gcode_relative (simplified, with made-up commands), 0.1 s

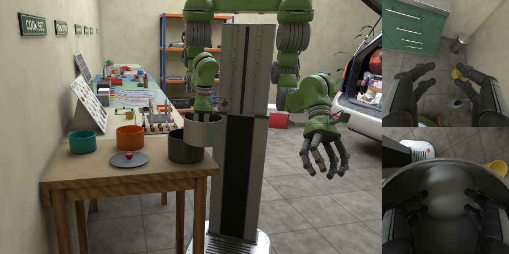R 354 -90 161, 1 -1 -100, 100 9 1, 71, tips 18 -41 146, 18 46 147, -18 48 148, -18 -46 147. L 608 310 188, 65 14 -74, 49 -83 27, 39, tips 18 28 146, 18 -28 146, -18 -28 146, -18 28 146. Base. Camera 1373 170 516, -91 -27 -30, -29 96 2

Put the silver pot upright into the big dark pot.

T1 G91 G1 X-9.1 Y10.0 Z0.3 A0.0 B0.0 C1.0 S84.9
